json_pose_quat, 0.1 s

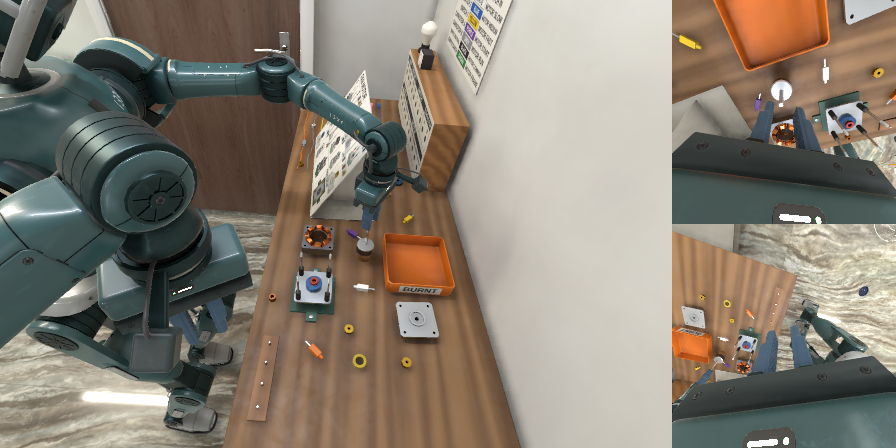R 363 -298 341, 1 1 -100, -87 -50 -1, 19. L 587 79 143, 1 -1 -100, -51 -86 1, 28. Base. Camera 488 -463 687, 3 69 -72, 100 3 7
{"right": {"position": [0.363, -0.298, 0.341], "rotation": [0.004, -0.865, 0.502, -0.002], "gripper": 0.019}, "left": {"position": [0.587, 0.079, 0.143], "rotation": [0.005, 0.965, -0.263, 0.004], "gripper": 0.028}, "base": [0.000, 0.000, 0.000]}

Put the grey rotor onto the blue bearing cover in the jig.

{"right": {"position": [0.363, -0.298, 0.325], "rotation": [0.003, -0.865, 0.502, -0.002]}, "left": {"position": [0.587, 0.080, 0.143], "rotation": [0.005, 0.965, -0.264, 0.005]}}
